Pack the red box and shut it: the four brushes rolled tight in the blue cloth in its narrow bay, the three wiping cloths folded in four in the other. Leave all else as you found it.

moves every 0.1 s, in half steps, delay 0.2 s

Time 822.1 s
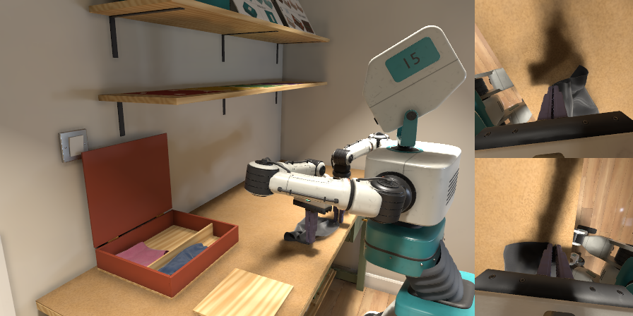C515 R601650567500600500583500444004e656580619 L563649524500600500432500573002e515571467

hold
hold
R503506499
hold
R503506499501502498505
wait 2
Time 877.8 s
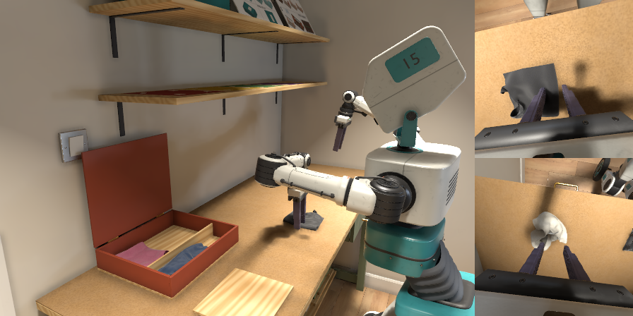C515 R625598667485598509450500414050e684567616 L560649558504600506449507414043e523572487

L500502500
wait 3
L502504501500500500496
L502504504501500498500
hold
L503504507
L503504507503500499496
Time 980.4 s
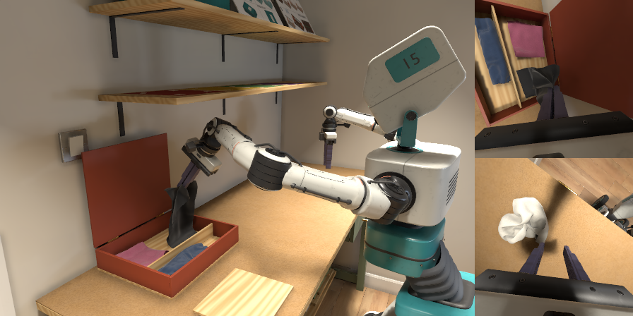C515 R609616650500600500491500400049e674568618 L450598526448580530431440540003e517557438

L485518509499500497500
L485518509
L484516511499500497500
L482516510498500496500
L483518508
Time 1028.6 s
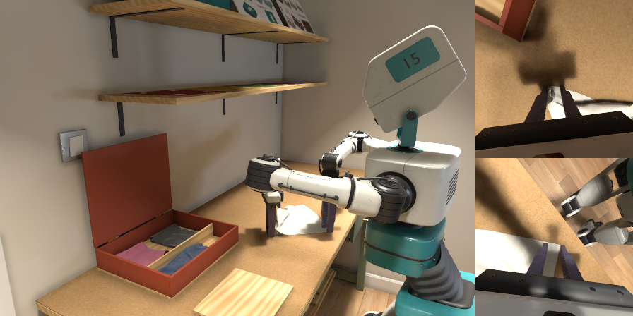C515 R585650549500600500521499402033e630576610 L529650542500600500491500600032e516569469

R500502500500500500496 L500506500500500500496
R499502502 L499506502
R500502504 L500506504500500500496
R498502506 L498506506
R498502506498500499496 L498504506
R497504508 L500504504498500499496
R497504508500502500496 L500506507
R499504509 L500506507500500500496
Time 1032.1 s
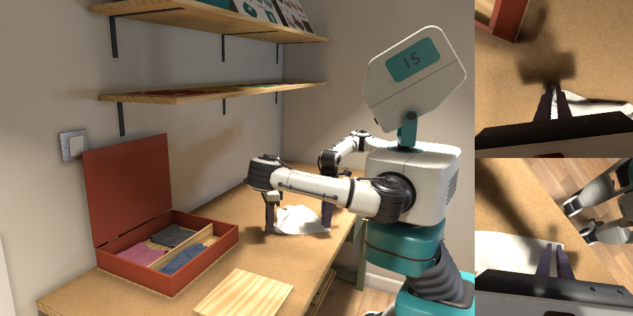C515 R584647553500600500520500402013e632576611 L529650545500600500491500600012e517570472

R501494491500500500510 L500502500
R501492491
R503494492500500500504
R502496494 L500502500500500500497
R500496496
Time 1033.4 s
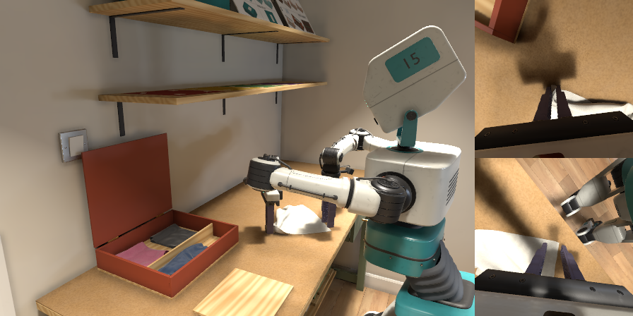C515 R585645550500600500520500402036e630574610 L529650545500600500492500600011e517570473

R499518494
hold
hold
R500500500
hold
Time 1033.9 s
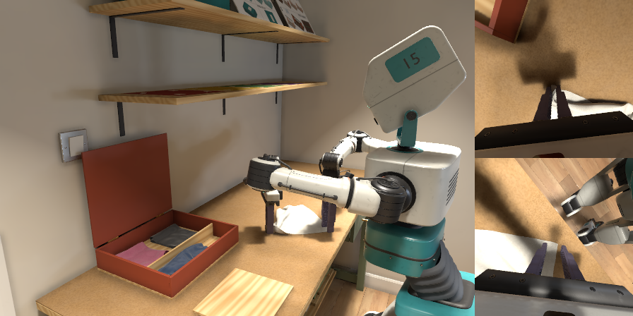C515 R585649548500600501520501402036e628576609 L529650545500600500491500600011e517570472

hold
R500502500
R500504500
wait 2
R500502500
hold
R500504500
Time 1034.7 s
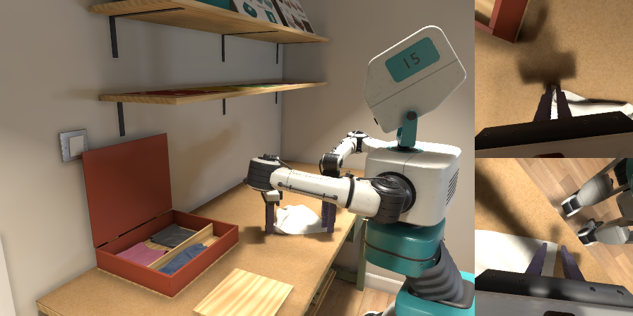C515 R585649548500600501520501402036e628576609 L529650545500600500491500600011e517570472

hold
hold
hold
R499502502500498500496
R498502503
R498502506500500500496
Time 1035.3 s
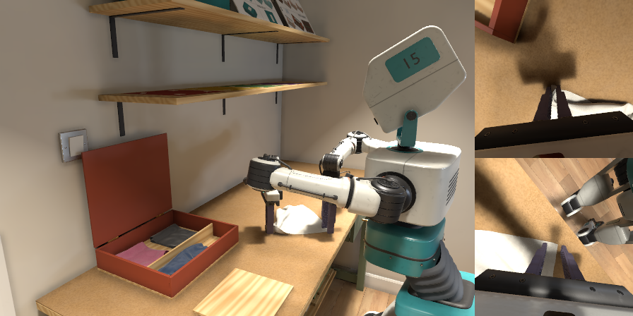C515 R585650548500600501520501402036e628577609 L529650545500600500491500600011e517570472

R498502506500502500495
R498502506
R498502506500500500496
R498504506
R498504506500500500496
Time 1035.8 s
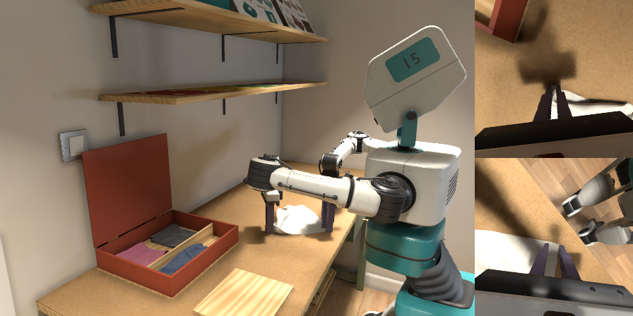C515 R585650550500600501520501402023e629577609 L529650545500600500491500600011e517570472

R498504506
R498504506500500500496
R498504506
R498504506501500498496
R500504507
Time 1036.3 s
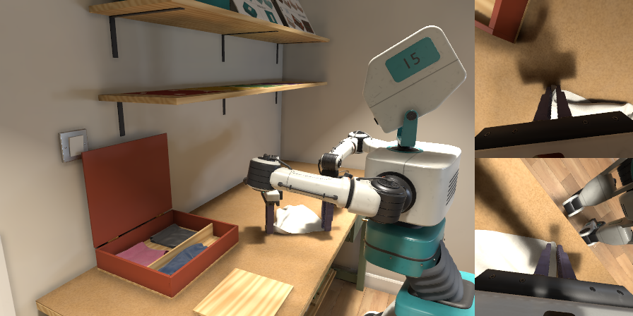C515 R584650551500600501521501402016e630577610 L529650545500600500491500600011e517570472

R500506507502500501497
R498504506
R500504504501500498497
hold
R501504503500500500497
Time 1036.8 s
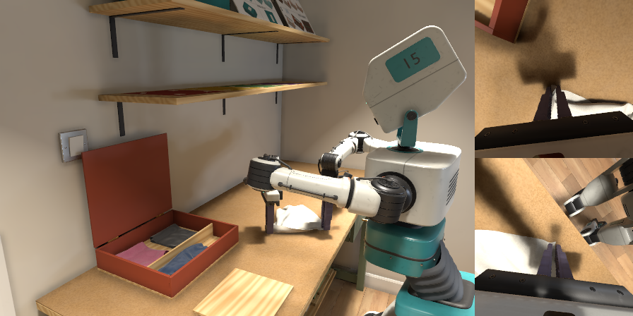C515 R584650552499600502521502402004e630577610 L529650545500600500491500600011e517570472

hold
hold
L500502500
hold
R502504501501500498505
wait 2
R502506501
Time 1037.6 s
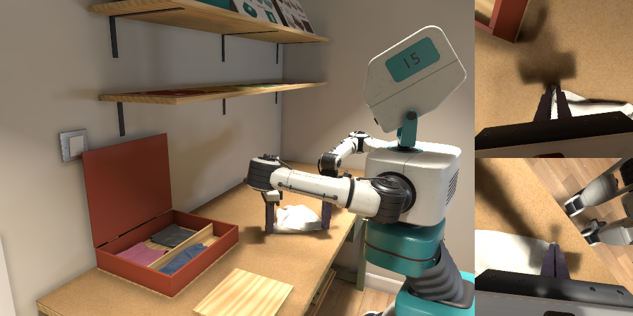C515 R584650552499600502521502402001e630577610 L529650545500600500491500600011e517570472

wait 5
L500500500
hold
L500498500500500500497
hold
L500498500500500500497
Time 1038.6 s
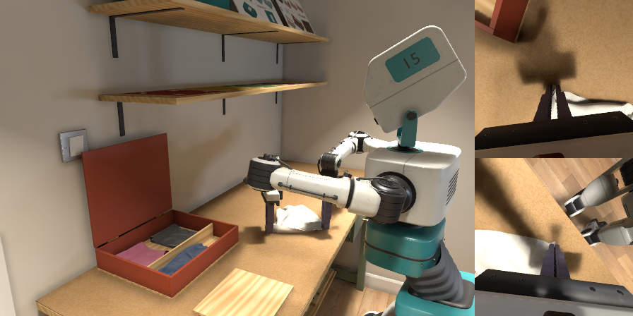C515 R584650552499600502521502402002e630577610 L529650545500600500491500600011e517570472

hold
hold
hold
L502502501498502499497
L502502501498502499505
L500504500500500500505
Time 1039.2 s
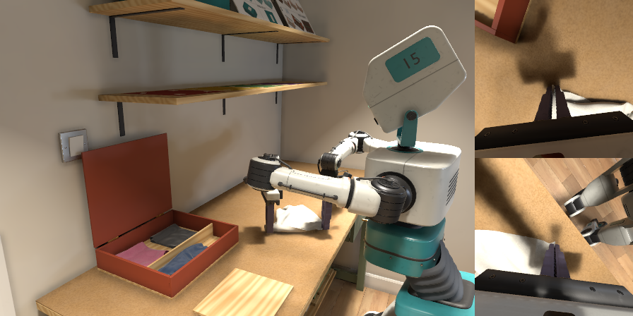C515 R584650552499600502521502402002e630577610 L529649545500600500491500600009e517570472

hold
hold
L500502500500500500505
hold
L500502500498500499505
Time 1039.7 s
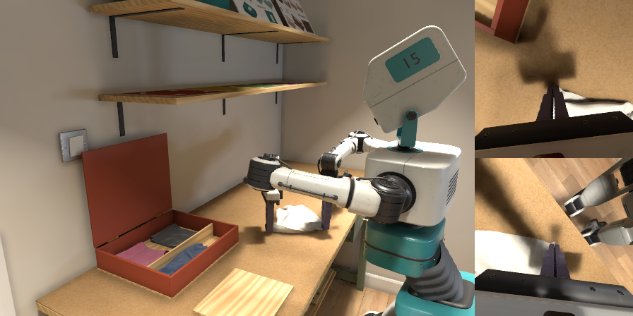C515 R584650552499600502521502402002e630577610 L529649545500600500492500600003e517570472

hold
hold
R502500501 L500498500
R502496501498500499500 L500494500
R500488500 L499486502502498501500
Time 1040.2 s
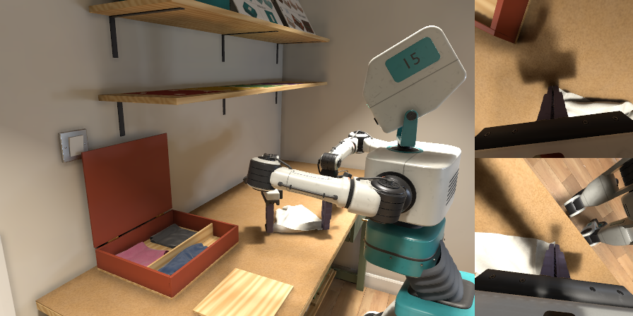C515 R584650552499600502521502402002e630577610 L529649545501600499492501600002e517570473

R500480500 L499480502
R500478500498500499500 L500478500
R500478500 L500480500
R500478500 L500482500500498500500
R500480500498502499500 L500482500
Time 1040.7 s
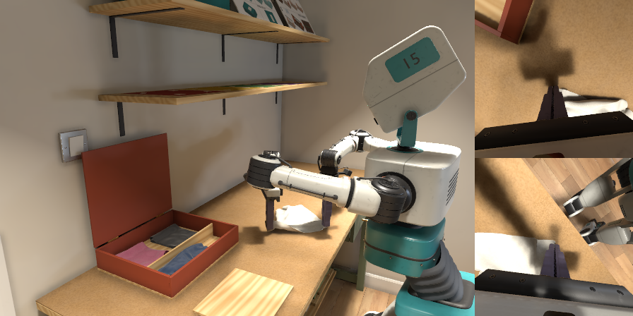C515 R584646553500600501521501402002e631575611 L529645545500600500491500600002e517568472

R500484500 L500484500
R500488500 L500488500
L498494499
R500498500
hold
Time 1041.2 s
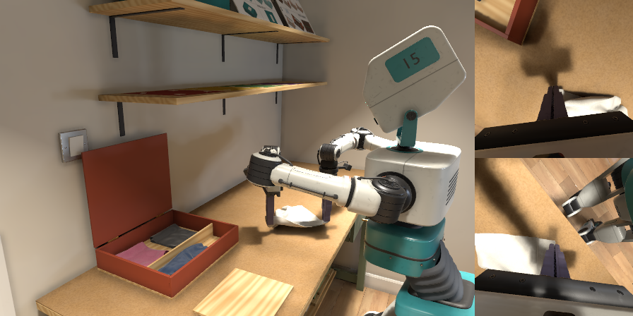C515 R584641553501600500520500402002e632573611 L529641545500600500490500600002e517566471

hold
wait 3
R499494502500498500500 L501492498500496500500
R500486504501496503500 L502482497503494499500
R500476507501494503500 L502472494503492499500
R501470510502492501500 L503466492503488499500e501478484
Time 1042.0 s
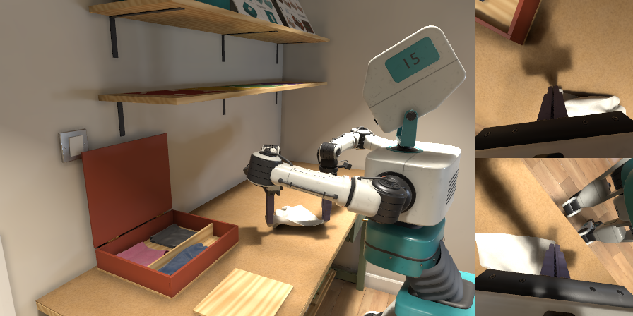C515 R584640553500600500521500402002e632573611 L529639545500600500489500599002e517566471

R500468512502492501500 L504462490503488499500e502474482
R498468511501492503500 L504460490502488497500
R498468511503492502500 L504460490502488497500
R498470511503492502500 L504462490503488499500
R499470509502492501500 L504462490503490499500
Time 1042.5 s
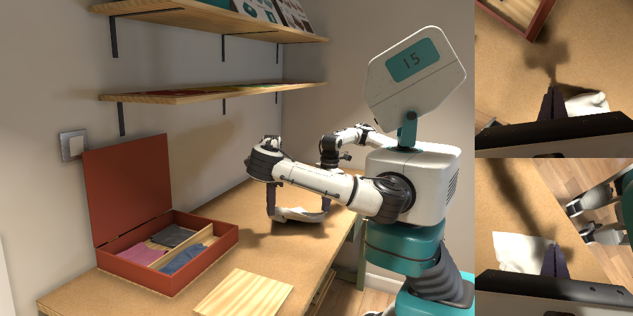C515 R584632556498600501528501404002e635569611 L530630543501600503478497598002e517561467

R501468510501492503500 L504462490503488499500
R500468512502492504500 L507464488503486499500
R500468512503490502500 L513466487503486499500
R501468510502490501500 L514468485503486499500
R501468510502488501500e513480501 L517468485503484499500e505478477
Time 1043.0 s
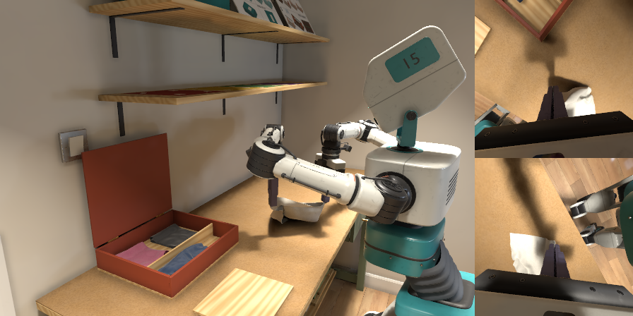C515 R584623559495600503535505406002e637565612 L532619540501600507467494594002e517557462

R502468511502486504500 L517468485504484500500
R502470511502486504500 L518468483504484500500
R504470512503486502500 L517468485503484499500
R502470511503486502500 L517468485503484499500
R501468513502486504500 L518468483503484499500
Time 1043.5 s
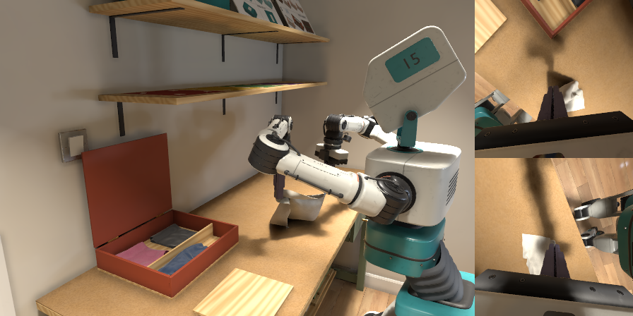C515 R584614562492600504546507412002e641561612 L536611535499599511453490588002e518552456

R503468514502484504500 L517468485503484499500
R504468512502484501500 L519468486503484499500
R502470511502486501500 L517470485503484502500
R502470511502486504500 L518470483503484502500
R504470512502486504500 L520470484503484499500e511476483
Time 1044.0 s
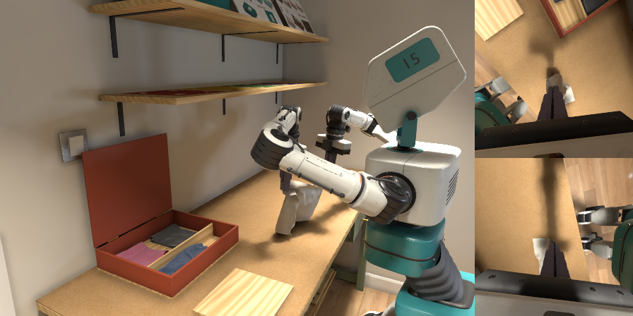C515 R585606565489599504558510419002e644559613 L541602531497599514440487579002e520548452

R504468512503486502500e520476498 L523472486503484499500
R502468511503484502500e524468496 L524474484502486501500
R504468509502484504500e521478497 L525474483502486501500
R506468506502484504500 L526474486503486502500
R506468506502484504500 L526474486502486501500
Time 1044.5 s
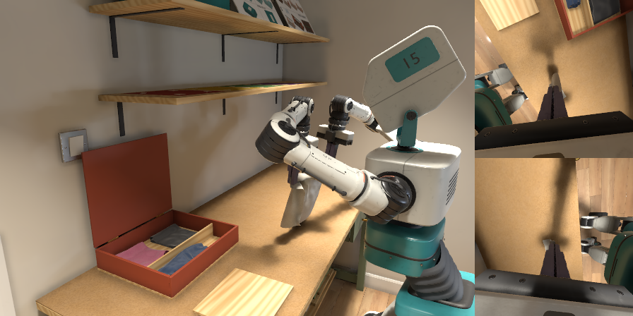C515 R586597568485599505569514429002e649554612 L547594527494599516430484569002e523542448

R506468506502482504500 L526474486502484501500
R506468506501482503500e520484498 L526474486502484501500
R506468506501484503500e525476494 L526474486501486503500
R506468506502484504500e521482497 L527476484502486501500
R506470506502484504500 L524476484503486502500
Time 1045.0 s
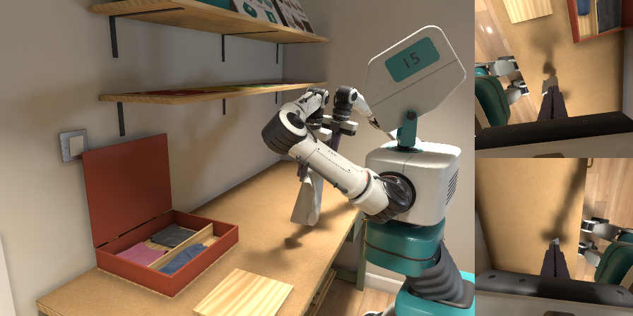C515 R588588570481598503579517441002e653551612 L554587523490598517421482558002e526536446

R504474505502486504500 L519480488502488501500
R504482505502490501500 L514486492502492501500
R502490504 L508492495500496500500
hold
hold
